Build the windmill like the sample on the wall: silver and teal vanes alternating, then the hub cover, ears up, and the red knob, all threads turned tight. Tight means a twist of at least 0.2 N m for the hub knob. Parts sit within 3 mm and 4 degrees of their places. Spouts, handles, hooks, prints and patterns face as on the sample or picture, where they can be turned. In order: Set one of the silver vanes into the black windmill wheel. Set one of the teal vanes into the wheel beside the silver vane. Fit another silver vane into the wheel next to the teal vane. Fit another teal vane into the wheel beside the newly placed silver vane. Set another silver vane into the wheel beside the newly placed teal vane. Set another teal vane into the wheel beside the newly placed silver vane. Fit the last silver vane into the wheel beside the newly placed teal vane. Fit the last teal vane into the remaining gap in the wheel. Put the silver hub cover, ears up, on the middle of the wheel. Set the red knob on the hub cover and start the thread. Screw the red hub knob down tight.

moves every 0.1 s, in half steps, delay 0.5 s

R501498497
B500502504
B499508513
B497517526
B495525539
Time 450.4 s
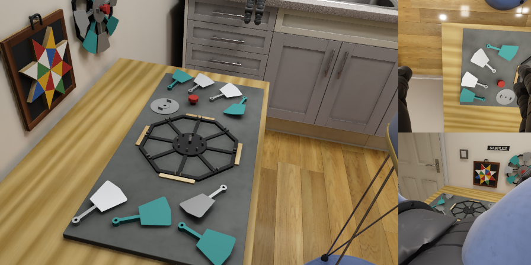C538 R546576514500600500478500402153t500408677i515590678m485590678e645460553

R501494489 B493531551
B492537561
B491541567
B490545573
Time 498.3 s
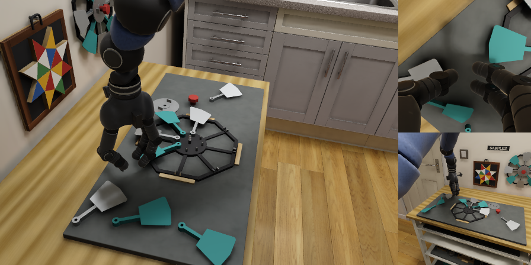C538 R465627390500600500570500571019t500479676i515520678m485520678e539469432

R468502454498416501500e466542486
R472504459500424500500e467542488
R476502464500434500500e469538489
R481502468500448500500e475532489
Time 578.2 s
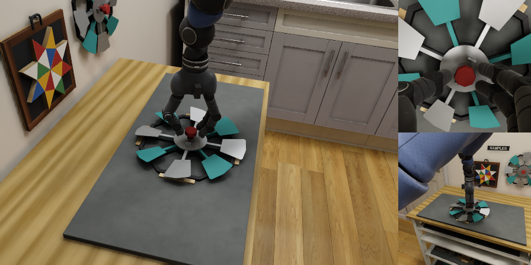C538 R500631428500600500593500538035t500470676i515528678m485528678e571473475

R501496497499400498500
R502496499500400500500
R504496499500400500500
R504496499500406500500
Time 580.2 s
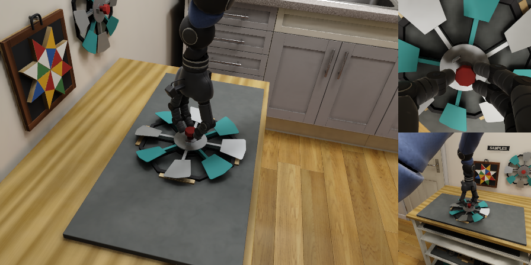C538 R500631428501600500434500575025t500474677i515522678m485522678e568463463

R502496499501596502500t500508498i500493498m500494498e502530533
R502496499500598500500i500493498m500493498
R502496499500600500500t500509497i500492498
R502498499501600502500t500510496i500492497m500492497e502530531
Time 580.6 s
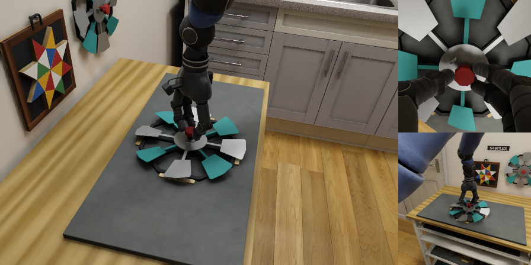C538 R500631428501600500459500591025t500474676i515521678m485521678e568465466

R502498499501600502500t500511496i500491497
R502496499501598502500
R502496499501600502500
R502496499500600500500
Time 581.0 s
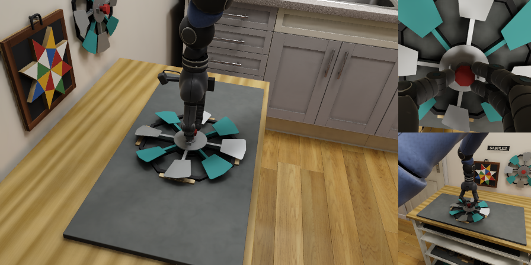C538 R500631428501600500530500595022t500475676i515519678m485520678e570471473

R502496499500598500500e499530521
R502498499501600502500
R504498499503600501500
R504496499500600500500
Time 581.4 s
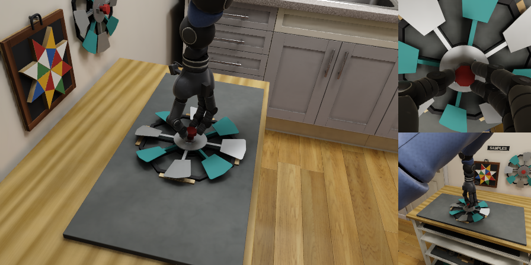C538 R500631428500600500587500550022t500475676i515519678m485520677e571477480

R502498499500598500500
R504496501501598502500e502528518
R504496499503600501500
R504498499500598500500
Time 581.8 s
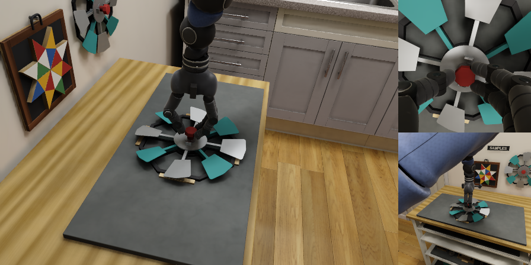C538 R500631429500600500597500478022t500475676i515519678m485520677e572483485

R504498499500596500500
R504498501501594502500
R504498499503596501500e498526513
R504498499502598499500
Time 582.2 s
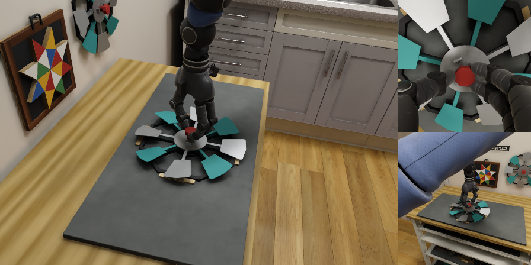C538 R500631429500600500557500417022t500475676i515519678m485520677e573489489

R504498499500600500500
R504498499501600502500
R504498499501596502500
R504498499502596499500e494522508
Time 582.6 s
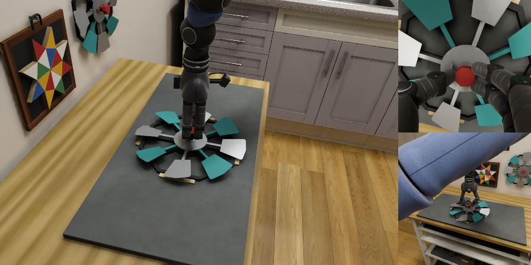C538 R500631429500600500488500401022t500475676i515519678m485520677e574495493

R504498499502596499500
R504498499500594500500
R504498499501590502500
R504498499500574500500
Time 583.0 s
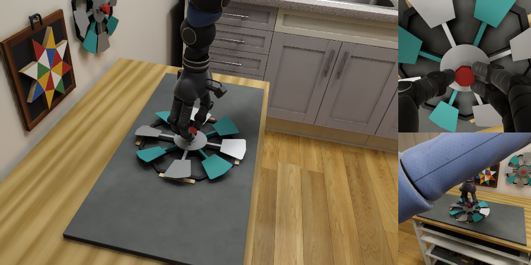C538 R500631429500600500425499434022t500475676i515519678m485520677e574502496

R504498499502554499500
R504498499502528499500
R504498499500508500500
hold
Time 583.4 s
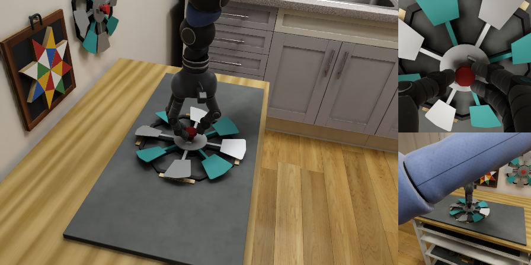C538 R500631428500600500400500499022t500475676i515519678m485520677e574507498

hold
Rt500507498i500494498m500494499
Rt500502499i500498499m500498499
R504498499500496500500t500499500i500501500m500501500
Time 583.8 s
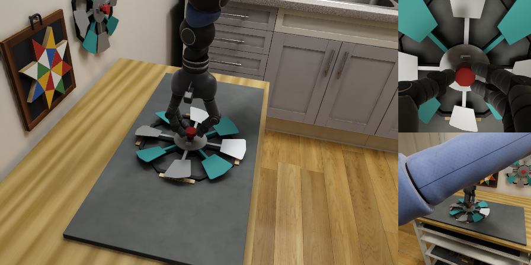C538 R500631428500600500403500524022t500476676i515519678m485520677e574508499

R504498499500492500500t500498500i500502500m500502500
R504498499500478500500t500497500i500503500m500503500
R504498499502462499500t500496500i500504500m500504500e496488493
R502496499500436500500t500498500m500504500
R501496497500414500500t500501500i500502500
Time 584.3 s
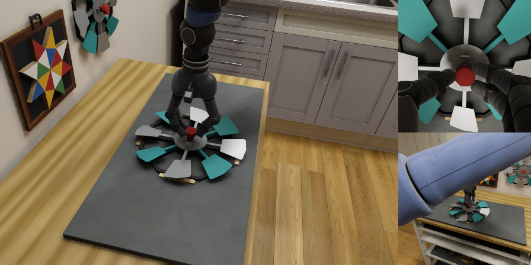C538 R500631428500600500403500523023t500475676i515520678m485521678e574508499

R502496499500408500500t500501500i500504500m500502500
R502496499499404498500t500499500i500503500m500502500e498476488
R502496499499404498500
R502496499500404500500
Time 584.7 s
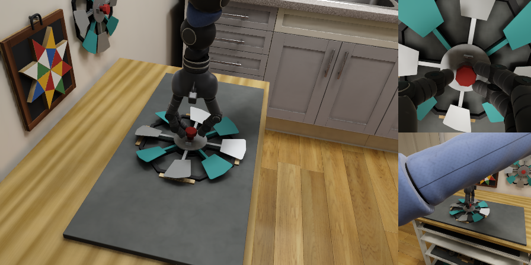C538 R500631429500600500400500502031t500471676i515524678m485524678e574506498

R502496499500404500500
R502496499500404500500
R502496499500404500500
R502496499500404500500e498476486
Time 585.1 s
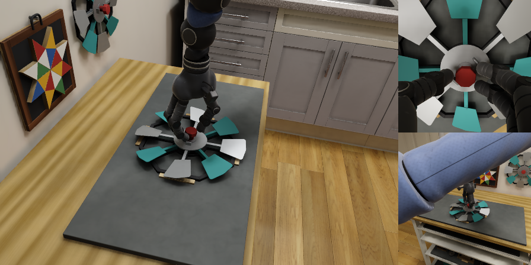C538 R500631429500600500422500437034t500471676i515528678m485527678e573500495

R502496499499404498500
R502496499499404498500
R502496499500404500500
R502496499500404500500
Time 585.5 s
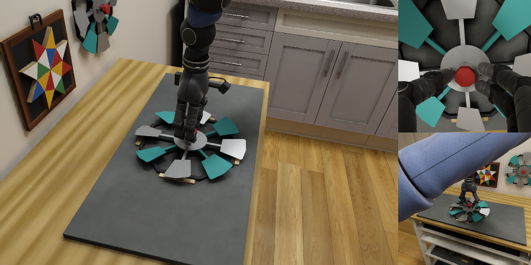C538 R500631429500600500484500401035t500470676i515528678m485528678e573495493

R502496499500402500500e496476480
R501496497498406501500
R501496497500404500500
R502496499500404500500
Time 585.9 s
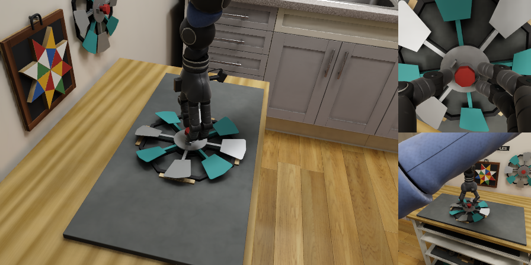C538 R500631429500600500553500415035t500470676i515528678m485528678e573489489

R501496497499404498500e491476478
R502496499499404498500
R502496499500404500500
R502496499500404500500
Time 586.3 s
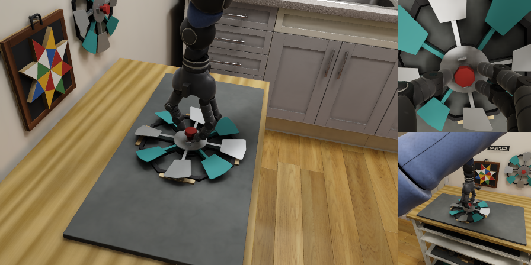C538 R500631429500600500596500471035t500470676i515528678m485528678e572483484

R503496497500402500500e492476475
R503496497498402501500
R504496499499398498500
R502496499499400498500
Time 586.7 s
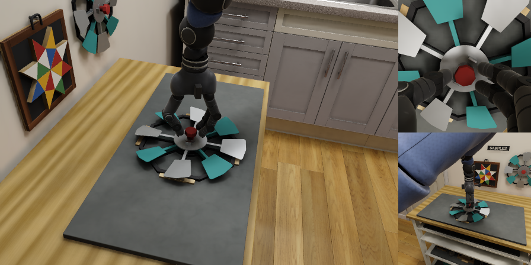C538 R500631429501600500591499541035t500470676i515528678m485528678e571477479

R502496499500402500500e490478470
R502496499498402501500
R504496499500414500500
R504496499500436500500
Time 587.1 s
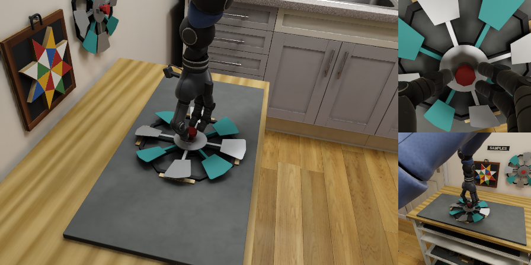C538 R500631428500600500540500592035t500470676i515528678m485528678e570471473

R504496499500462500500
R502496499500484500500
hold
hold
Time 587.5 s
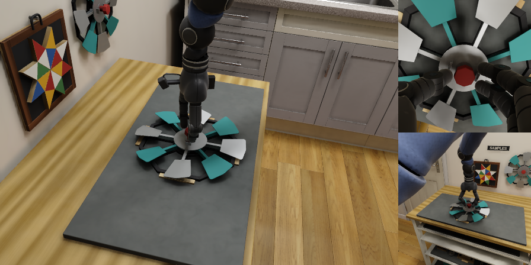C538 R500631428500600500468500595035t500470676i515528678m485528678e569466466

Ri500498500
Rt500504501i500494500m500496501
hold
R504498499500502500500t500504500i500494500m500495500
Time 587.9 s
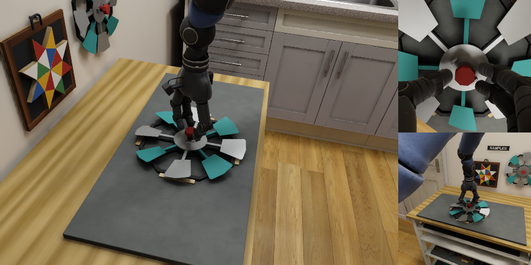C538 R500630428500600500446500584035t500470676i515528678m485528678e568464465

Rt500506500i500494500m500494500
R502496499500504500500t500501500i500494500m500494500
R502496499500508500500i500499500m500494500
R502498499500520500500t500506498i500496498m500497498
R504498499500536500500t500511496i500493497m500495497
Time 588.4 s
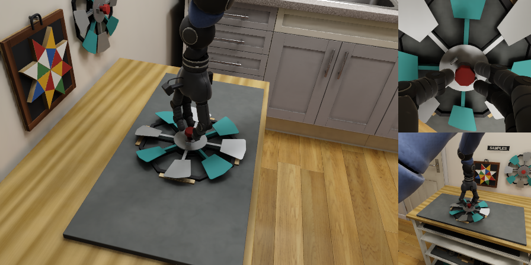C538 R500631428500600500447500585027t500474677i515522678m485524678e568464465

R504498499501564502500t500513496i500492497m500493497
R502496499501588502500t500510497i500493498m500494498e500526527
R502496499500596500500t500510497i500492498m500493498
R502496499500598500500t500512496i500491497m500492497
